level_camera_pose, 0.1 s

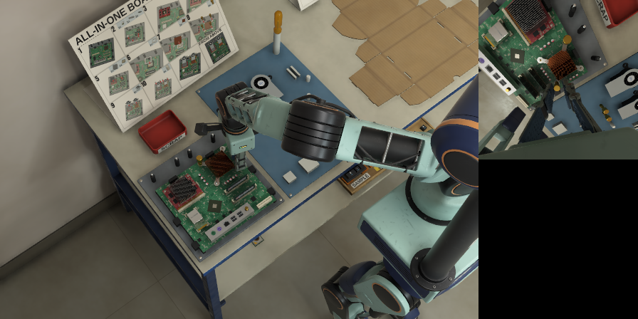R -29 1448 764, 0 100 2, -33 -2 95, 23. Base. Camera 1521, -2 88 47, 100 2 0
R493862441500600502467498595023 B500500500

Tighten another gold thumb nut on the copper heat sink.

R493862441500600502427499569023
